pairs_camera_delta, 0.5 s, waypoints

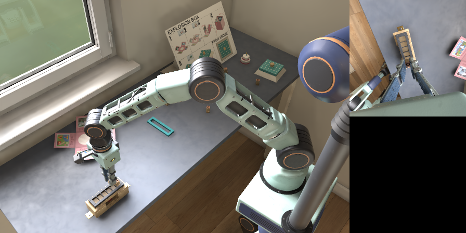R -228 217 1180, 0 70 71, -71 -50 49, 15. Base. Camera 1108, 0 -70 -71

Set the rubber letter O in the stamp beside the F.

position x=+1 y=+9 z=+12 grip=-15 | base forward=+0 left=+0 turn_left=+0.0
